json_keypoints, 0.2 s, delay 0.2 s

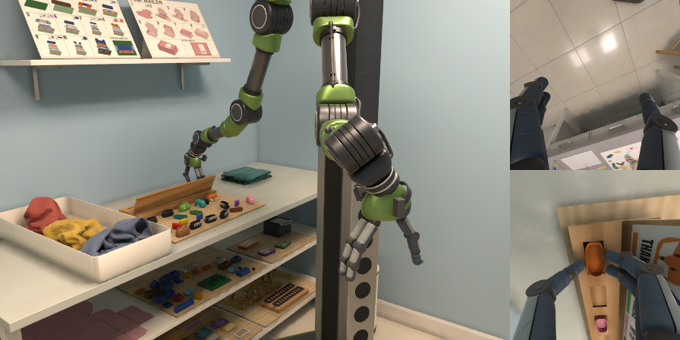R 285 -713 61, 0 -1 -100, -54 84 -1, 29, tips 0 -24 146, 12 23 147, -12 23 147. L 254 740 271, 0 0 -100, -100 0 0, 126, tips 0 75 145, 12 -74 147, -12 -74 147. Base. Camera 732 1392 632, -33 -92 -23, -94 34 -1
{"right": {"points": [284.4, -712.4, 180.5, 298.0, -733.9, 60.7, 271.1, -692.4, 60.4], "thumb": [0.0, -23.7, 145.5], "index": [11.5, 22.9, 146.5], "middle": [-11.5, 22.6, 146.6]}, "left": {"points": [253.8, 739.7, 390.8, 180.5, 739.6, 271.0, 326.6, 739.6, 270.7], "thumb": [0.0, 75.2, 145.4], "index": [11.5, -74.1, 146.5], "middle": [-11.5, -74.1, 146.5]}, "base": [0.0, 0.0, 0.000]}

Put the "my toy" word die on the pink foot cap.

{"right": {"points": [294.9, -688.3, 229.1, 331.5, -709.6, 109.3, 258.4, -668.3, 109.0], "thumb": [0.0, -40.8, 145.6], "index": [11.5, 39.8, 146.5], "middle": [-11.5, 39.9, 146.7]}, "left": {"points": [253.9, 740.0, 390.8, 180.6, 739.7, 271.0, 326.7, 739.7, 270.6]}, "base": [0.0, 0.1, 0.000]}
